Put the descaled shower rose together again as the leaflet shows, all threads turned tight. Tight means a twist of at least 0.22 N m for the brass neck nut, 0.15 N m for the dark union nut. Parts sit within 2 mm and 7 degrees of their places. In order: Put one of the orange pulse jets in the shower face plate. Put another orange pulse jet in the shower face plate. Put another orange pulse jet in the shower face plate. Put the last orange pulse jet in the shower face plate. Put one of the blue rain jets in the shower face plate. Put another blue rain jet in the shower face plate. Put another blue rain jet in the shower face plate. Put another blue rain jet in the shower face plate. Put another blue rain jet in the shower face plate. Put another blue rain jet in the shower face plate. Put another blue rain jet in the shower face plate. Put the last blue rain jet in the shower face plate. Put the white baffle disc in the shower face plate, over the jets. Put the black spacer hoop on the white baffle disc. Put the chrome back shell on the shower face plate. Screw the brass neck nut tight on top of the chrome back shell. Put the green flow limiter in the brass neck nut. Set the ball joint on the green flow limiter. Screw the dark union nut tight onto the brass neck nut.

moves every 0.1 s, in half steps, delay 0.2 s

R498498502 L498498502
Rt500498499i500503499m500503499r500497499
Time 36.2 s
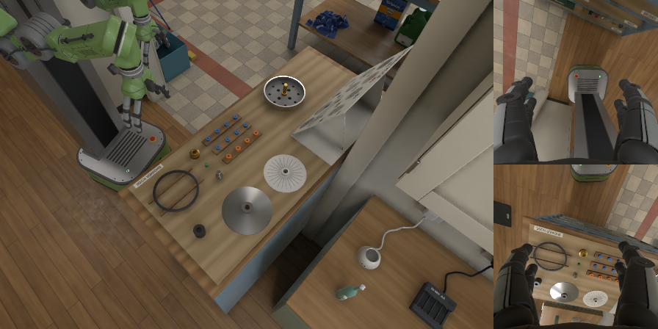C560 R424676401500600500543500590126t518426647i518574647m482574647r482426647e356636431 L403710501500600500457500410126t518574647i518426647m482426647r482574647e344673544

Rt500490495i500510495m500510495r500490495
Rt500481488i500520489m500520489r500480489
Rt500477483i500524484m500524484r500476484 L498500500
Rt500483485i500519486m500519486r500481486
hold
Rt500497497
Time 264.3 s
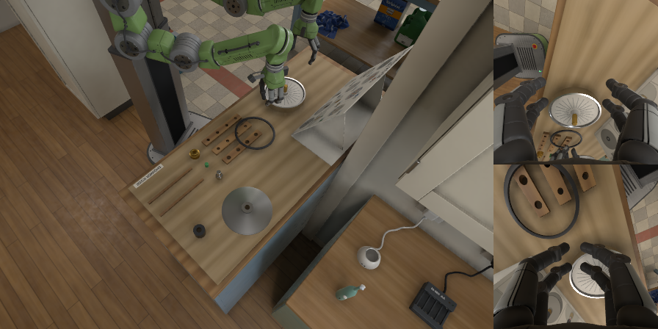C560 R519710444500600499464500593020t518481647i518517647m482518647r482483647e446670456 L551708501494599487592500461091t518554647i518447647m482446647r482554646e488673537

R467506447500508500500t500482500i500519500m500519500r500481500
R469506449500506500500t500482500i500519500m500518500r500481500
R474506458500506500500t500483499i500518499m500518499r500481499
R479508467500506500500t500483499i500518499m500518499r500482499
R482510471t500482499i500518499m500519499r500482499
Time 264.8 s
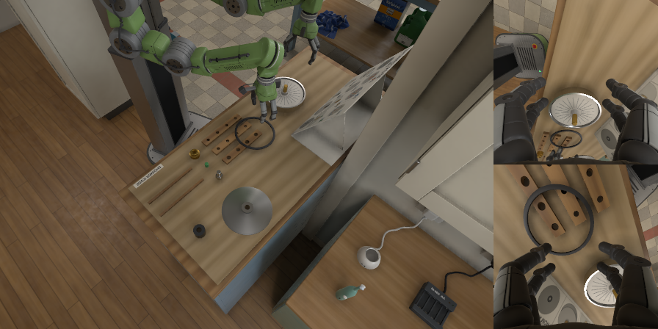C560 R512712432500600500469500595077t518453647i518546647m482546647r482454647e441671453 L551708501494599487592500461091t518554647i518447647m482446647r482554646e488673537

R483512475498504500500t500484500i500518499m500518499r500482499
R487516480t500485497i500518496m500518496r500482496
R488522484500504500500t500485493i500517492m500517492r500483492
R490526486t500487492i500515491m500515491r500485491
R493530491500504500500t500489493
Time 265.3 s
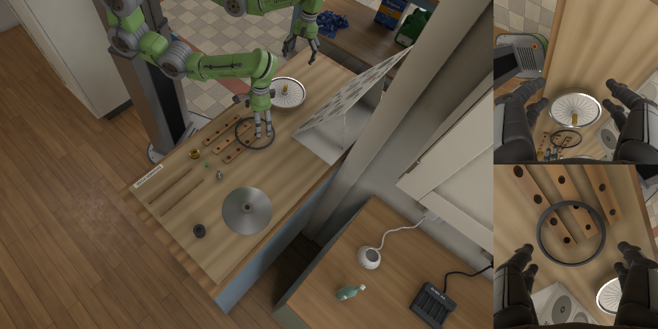C560 R508715424500600500473500596126t518426646i518575645m482575645r482425645e438674451 L551708501494599487592500461091t518554647i518447647m482446647r482554646e488673537

R495532493
R496528497
R496522499500502498500
R496512499
hold
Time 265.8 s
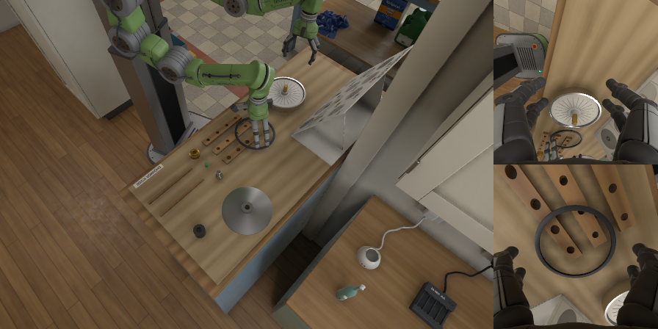C560 R507723421500600500475500597126t518410636i518589637m482590637r482410637e437678451 L551708501494599487592500461091t518554647i518447647m482446647r482554646e488673537

R498500502
hold
R500502502
R500512502
R500522502
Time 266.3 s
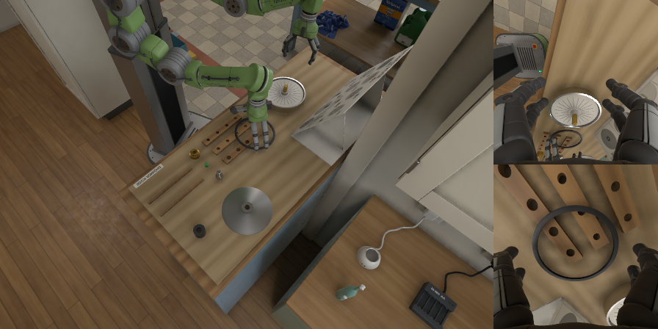C560 R506725421501600500476500597126t518410636i518589637m482590637r482410637e437679451 L551708501494599487592500461091t518554647i518447647m482446647r482554646e488673537

R498526502
R498524502
R498518502
R498512500
hold
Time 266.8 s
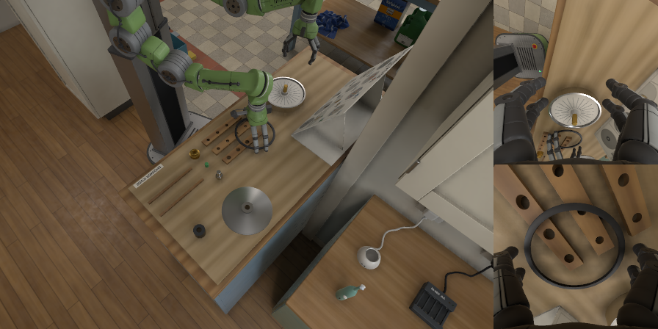C560 R507731422500600500476500597126t518410636i518589637m482590637r482410637e436682451 L551708501494599487592500461091t518554647i518447647m482446647r482554646e488673537

hold
hold
R498498502t500506504i500495503m500494504r500506504
hold
Rt500505504i500496503m500494504r500506504
Rt500504503i500497503m500495504r500505504
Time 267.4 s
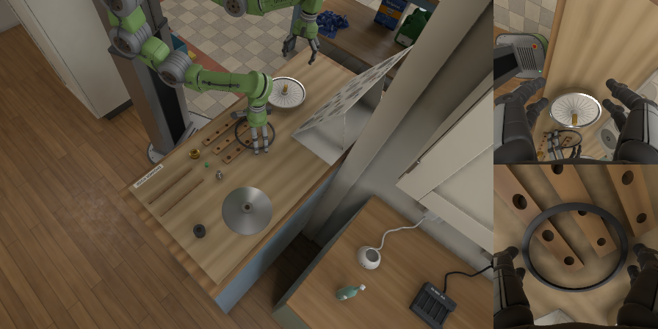C560 R507732421501600500476500597126t518411637i518589637m482589637r482411637e436683451 L551708501494599487592500461091t518554647i518447647m482446647r482554646e488673537

Rt500504502i500497502m500496503r500505503
Rt500505502i500495503m500495503r500506503
Rt500499499i500495503m500498500r500502500
Rt500501501i500495502m500492503r500506503
Rt500505502i500491504m500487505r500512505
Rt500508503r500514506
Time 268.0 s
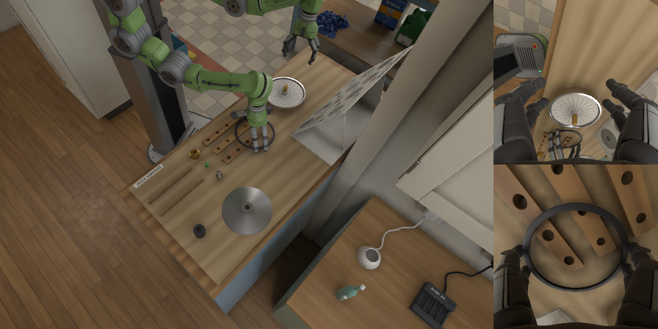C560 R507732422501600500476500597126t519417641i518583641m482582642r482417641e436683451 L551708501494599487592500461091t518554647i518447647m482446647r482554646e488673537

R498498500t500507503
R498496500i500492504
R498494500m500488505
R498490502i500491504
R498486502
R498484502
R498482500
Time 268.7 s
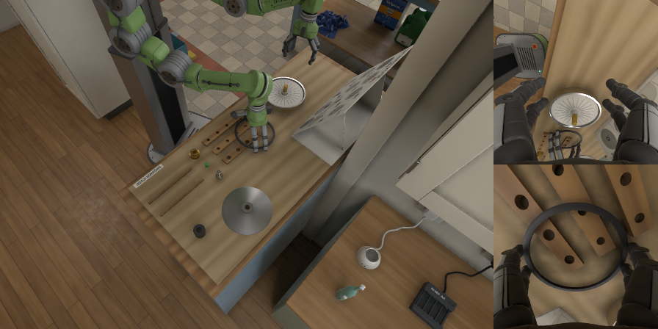C560 R507731421501600500476500597126t519419642i518583642m482581642r482419642e436682451 L551708501494599487592500461091t518554647i518447647m482446647r482554646e488673537

R498482500
hold
hold
R500498502
hold
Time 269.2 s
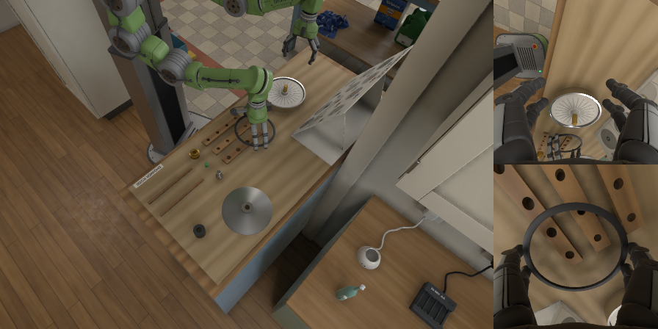C560 R506727421501600500476500597126t519419642i518582642m482581642r482419642e436681451 L551708501494599487592500461091t518554647i518447647m482446647r482554646e488673537

R498494500
R498476500
R498456502
R503448510
R509448520500498502500
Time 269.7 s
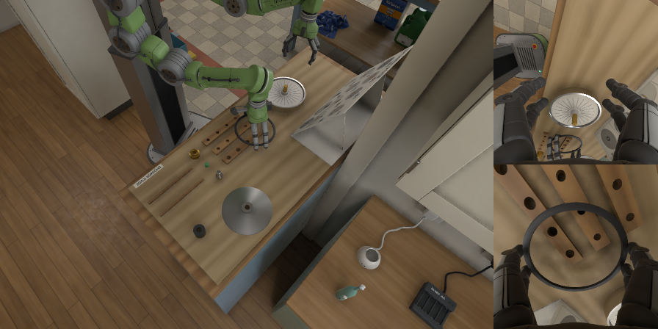C560 R507725421501600500476500597126t519419642i518582642m482581642r482419642e437680451 L551708501494599487592500461091t518554647i518447647m482446647r482554646e488673537

R518454531i500492503
R526462544
R536474558500498500500
R545482569
R553490584500498500500
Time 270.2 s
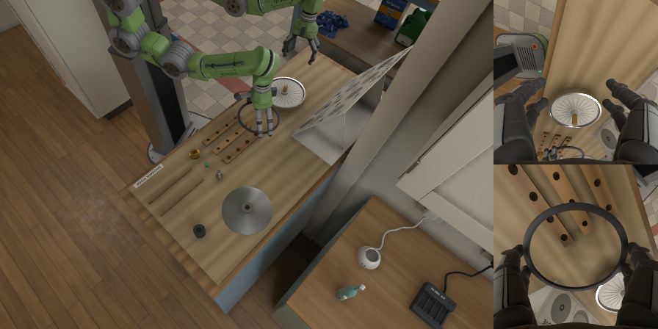C560 R510713428500600500475500597126t519419642i518582641m482581642r482419642e440673452 L551708501494599487592500461091t518554647i518447647m482446647r482554646e488673537

R559496595500496498500
R564498602
R564498602502496498500
R557498593
R547500580e544486529
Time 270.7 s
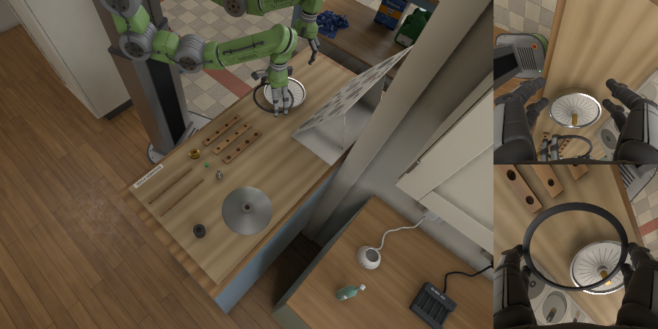C560 R525711450500600499473501596126t519419642i518582641m482581642r482419642e452671458 L551708501494599487592500461091t518554647i518447647m482446647r482554646e488673537

R532506555
R519512533
R506510513500498498500
hold
hold
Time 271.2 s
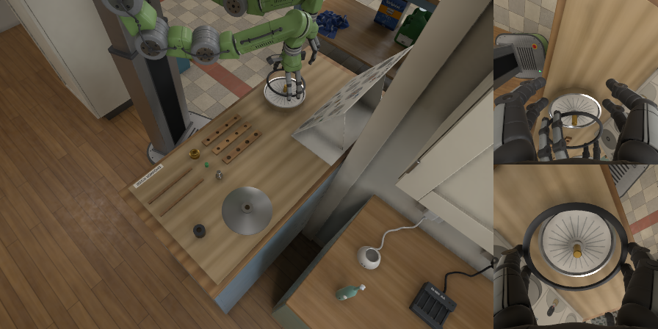C560 R537713468500600500472500596126t519419642i518582641m482581642r482419642e462669465 L551708501494599487592500461091t518554647i518447647m482446647r482554646e487673537

hold
hold
R498498498
R496498497
hold
hold
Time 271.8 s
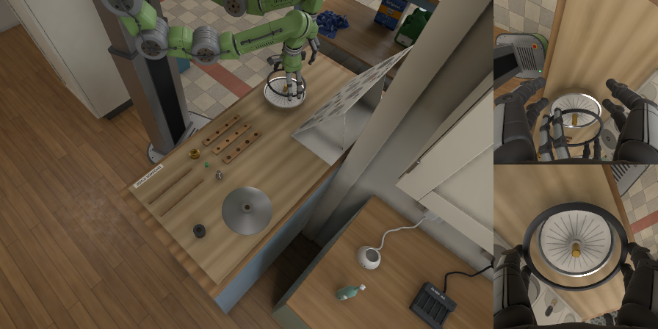C560 R537713469500600500471500596126t519419642i518582641m482581642r482419642e462669465 L551708501494599487592500461091t518554647i518447647m482446647r482554646e487673537

hold
R498510500
R498522500
R498530500
R498532500
R496532499
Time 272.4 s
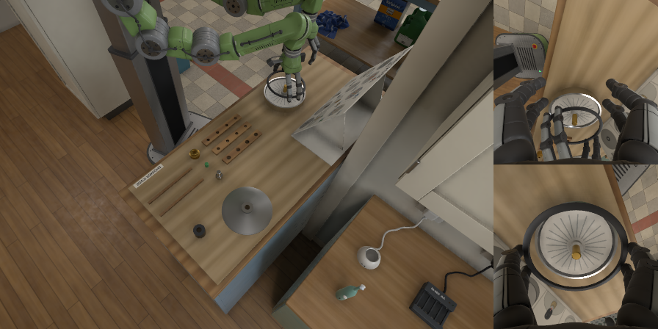C560 R537716468500600500471500596126t519419642i518582641m482581642r482419642e462671465 L551708501494599487592500461091t518554647i518447647m482446647r482554646e487673537

R496528499
R496518499
R496512499
R498506500t499506502i501493503m501487505
hold
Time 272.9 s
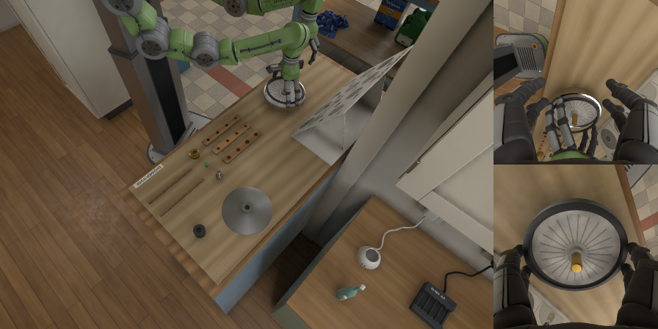C560 R537723468500600500471500596126t519419642i518582641m482581642r482419642e461674465 L551708501494599487592500461091t518554647i518447647m482446647r482554646e487673537

R498500500
hold
hold
hold
hold
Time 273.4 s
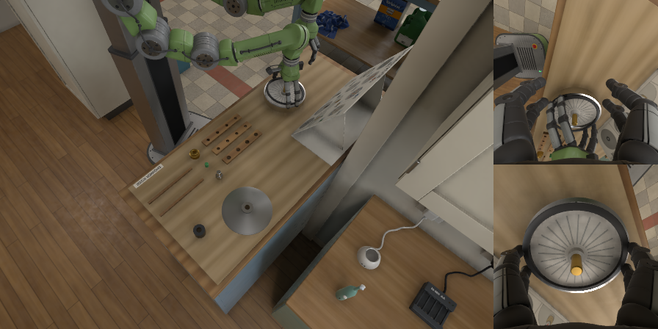C560 R537725468500600500471500596126t518419642i518583641m482581642r482419642e461675465 L551708501494599487592500461091t518554647i518447647m482446647r482554646e487673537

R500498502
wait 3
R496500499t500503502i500497502m500494503r500506503
Rt500501500i500500501m500500501r500500501
Rt500499499i500501499m500501499r500499499
Rt500498499i500501499m500501499r500498499
R498490500t500497498i500502498m500502498r500498498
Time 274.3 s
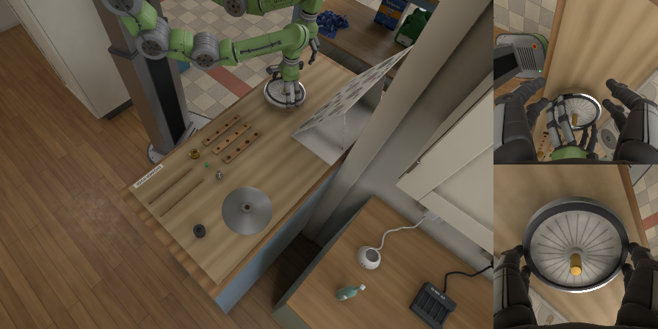C560 R537725469500600500471500596126t518419642i518584641m482583642r482418643e461675465 L551708501494599487592500461091t518554647i518447647m482446647r482554646e487673537

R498476500t500497498i500503498m500503498r500497498
R498462500t500494496i500505496m500506495r500493495
R496456499i500504497
R496468499m500504497
hold
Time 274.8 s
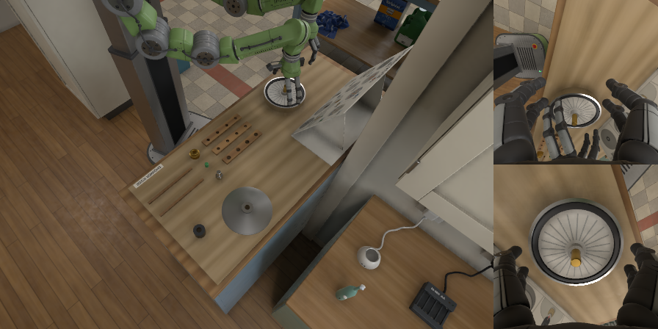C560 R537719469500600500471500596126t518413638i518588638m482587638r482413639e461673465 L551708501494599487592500461091t518554647i518447647m482446647r482554646e487673537

hold
Rt500499500
hold
R498498500t500502502i500498502m500498502r500503502
Rt500508505i500493505m500493505r500508505
Rt500513508i500488508m500488508r500513508
Rt500513508i500487508m500487508r500513508
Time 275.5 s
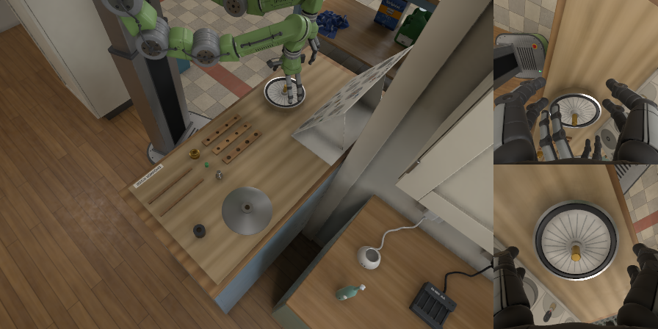C560 R537717469500600500471500596126t518411638i518589637m482589637r482411637e462671465 L551708501494599487592500461091t518554647i518447647m482446647r482554646e487673537

Ri500490506m500490506
Rr500505503
hold
hold
R496482497t500503500i500497500m500497500r500503500
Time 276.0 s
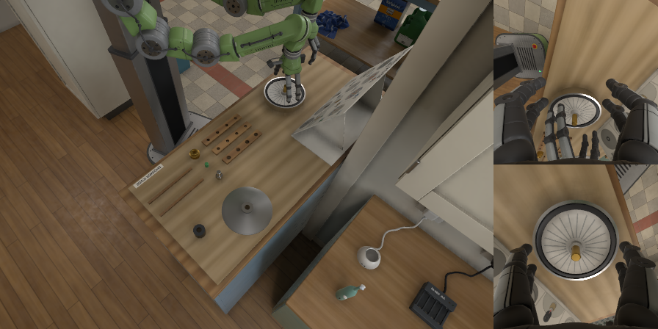C560 R537717469500600500471500596126t518426647i518574646m482575646r482425646e462671465 L551708501494599487592500461091t518554647i518447647m482446647r482554646e487673537

R495468493500502500500t500508500i500492500m500492500r500509500
R491466480t500511500i500489500m500489500r500512500
R487474464500504500500t500510500i500489500m500489500r500511500
R482486443500508500500t500508500i500489500m500489500r500511500
R476498428500510500500t500506500i500490500m500489500r500511500
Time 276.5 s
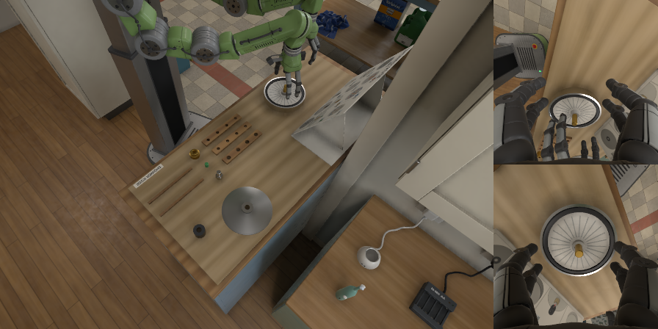C560 R536711466500600500472500596112t518436647i518564647m482564647r482437647e462669464 L551708501494599487592500461091t518554647i518447647m482446647r482554646e487673537

R472502415500510500500t500505500i500489500m500489500r500511500
R471504409500512500500t500506500i500489500m500489500r500511500
R471506407500514500500t500507499i500489497m500489496r500511495
R471506409500514502500t500508500i500489492m500489492r500512491
R471506409498514502500t500508499i500488486m500488486r500512485
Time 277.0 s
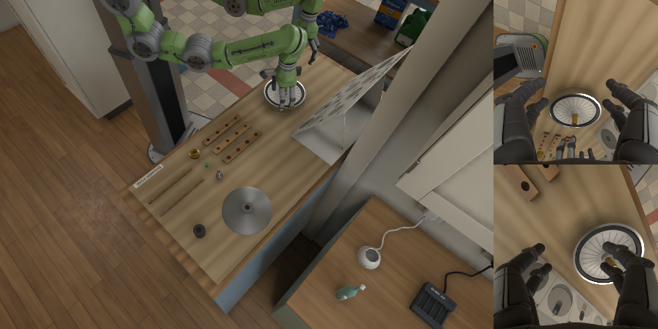C560 R530711445501600501481499598085t518446647i518547647m482547647r482453647e457670457 L551708501494599487592500461091t518554647i518447647m482446647r482554646e488673537

R471506409498516500500t500509496i500489487m500489488r500511489
R471506409498516500500t500509492i500491491m500491492r500505493
R469506409500516500500t500509489i500497497m500497497r500503498
R471506409500518500500t500512488i500497499m500498499r500503499
R471506409498518500500t500510493i500499499r500501499
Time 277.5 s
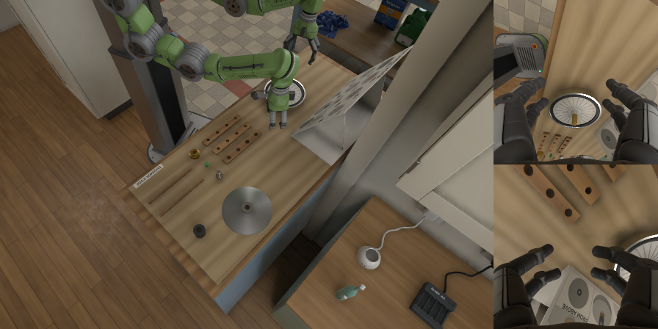C560 R523713421500600500495500600052t518461641i518529631m482529631r482470631e453671447 L551708501494599487592500461091t518554647i518447647m482446647r482554646e487673537

R471506409498518500500t500502502i500495498m500494498r500505498
R471506409498516500500t500493505i500499500m500499500r500501500
R471504409500516500500t500499498
R471504409500516500500t500503495
R471506409498518500500t500505495m500501500
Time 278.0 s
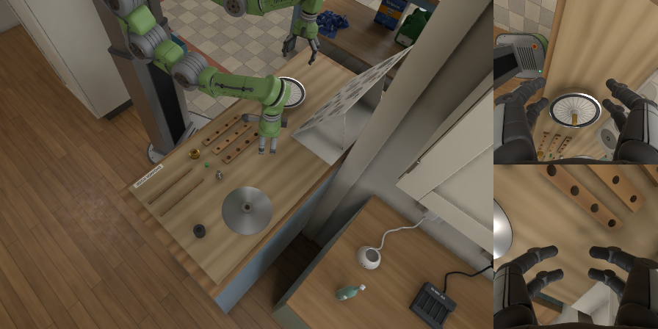C560 R516715396500600501511499599044t518466636i518526630m482526630r482473630e452671437 L551708501494599487592500461091t518554647i518447647m482446647r482554646e487673537

R471506409498516500500t500503498e503484454
R470506411498516500500t500502499i500499500m500499499r500501500
R470504411498516500500t500501500i500501500m500500499r500499500
R470504411498514500500m500501500r500499500
R470504411498514500500i500501500m500501500r500499500
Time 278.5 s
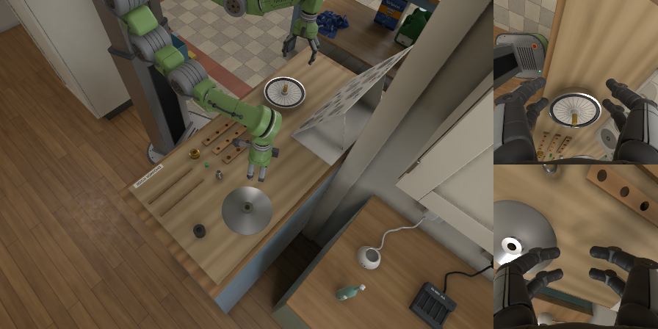C560 R508717372500600501526499597039t518472630i518527630m482527630r482473631e452668424 L551708501494599487592500461091t518554647i518447647m482446647r482554646e487673537

R472508413498512500500
R474510417498510500500
R479518434498508500500r500501500
R484528455498508500500
R491532477
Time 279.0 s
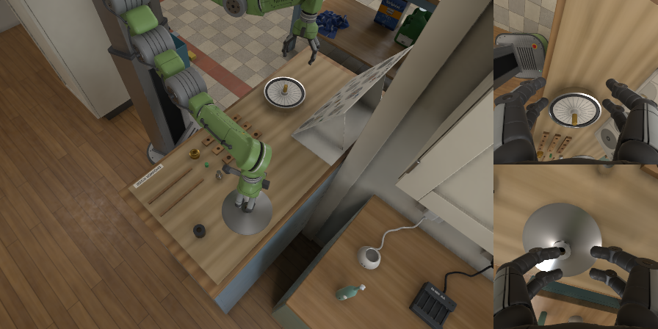C560 R501720348500600501537499593040t518472631i518528630m482528630r482472631e453661410 L551708501494599487592500461091t518554647i518447647m482446647r482554646e487673537

R497528492
R498516502
R497504504
hold
hold
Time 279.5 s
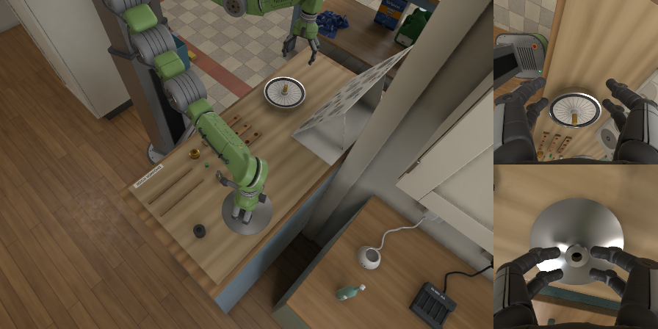C560 R500727343500600501539500592040t518472631i518528630m482528630r482473631e453659405 L551708501494599487592500461091t518554647i518447647m482446647r482554646e487673537

hold
hold
R499496506
R499496508
hold
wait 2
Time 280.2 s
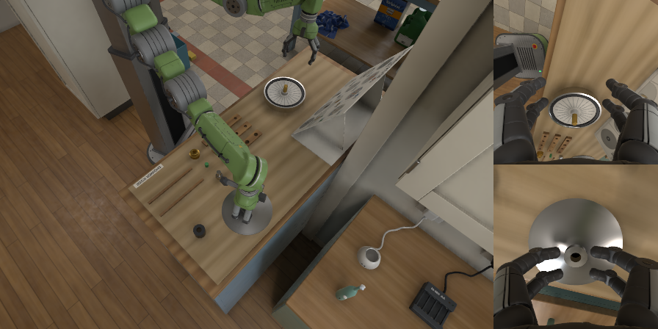C560 R500727344500600500539500592040t518472631i518528630m482528630r482473631e453660405 L551708501494599487592500461091t518554647i518447647m482446647r482554646e487673537

R497504504t500505500i500496500m500496500r500504500
R497512504i500495500r500505500
R497516504t500504500i500495500m500495500r500505500
R497514504t500502500i500495500m500496500r500505500
R497508504t500502500i500495500m500496500r500505500
Rt500502500i500495500m500496500r500505500
